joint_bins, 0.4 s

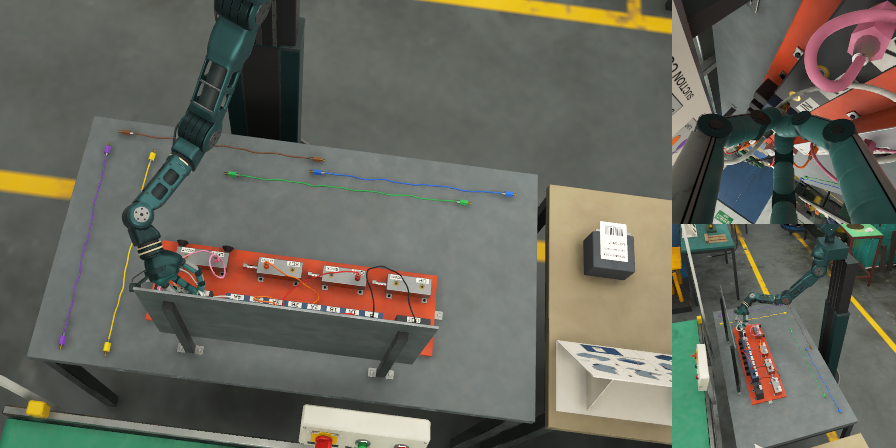R joints 24 33 58 61 -58 150, 639 -55 115, 23 63 -74, -96 5 -26, 0, tips 0 -12 151, 0 0 146, -11 6 152. Torso joints 775. Base. Camera 1169 254 1927, -39 1 -92, -11 99 6

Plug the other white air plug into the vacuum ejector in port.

127 129 125 123 129 128 3 128 128 128 128 128 128 128 128 128 128 128 128 128
